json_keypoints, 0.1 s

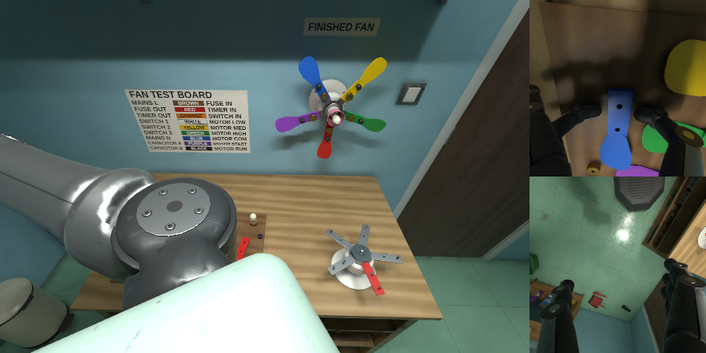R 522 -270 453, 0 0 -100, 0 100 0, 126, tips 0 -75 145, 23 74 147, 0 74 147, -23 74 147. L -91 622 9, -1 -3 -100, 51 86 -3, 41, tips 0 30 129, 23 -103 129, 0 -29 131, -23 -103 129. Base. Head 64 42. Camera 88 76 789, 33 66 -67, 90 -44 0
{"right": {"points": [521.7, -269.4, 573.0, 521.5, -342.6, 453.1, 521.5, -196.5, 452.9], "thumb": [0.0, -75.3, 145.1], "index": [23.0, 73.6, 146.7], "middle": [0.0, 73.6, 146.7], "ring": [-23.0, 73.6, 146.7]}, "left": {"points": [-90.1, 624.9, 129.1, -75.3, 648.1, 8.3, -106.6, 595.1, 10.0], "thumb": [0.0, 30.4, 129.0], "index": [23.0, -102.9, 128.8], "middle": [0.0, -28.8, 130.8], "ring": [-23.0, -102.9, 128.8]}, "base": [0.0, 0.0, 0.000], "head": [1.114, 0.739]}

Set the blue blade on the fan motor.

{"right": {"points": [521.6, -269.3, 573.0, 521.5, -342.4, 453.0, 521.5, -196.3, 453.0]}, "left": {"points": [-89.5, 624.9, 129.3, -77.7, 642.9, 8.7, -103.4, 600.1, 10.1], "thumb": [0.0, 22.4, 129.0], "index": [23.0, -102.4, 128.6], "middle": [0.0, -21.8, 130.8], "ring": [-23.0, -102.4, 128.6]}}
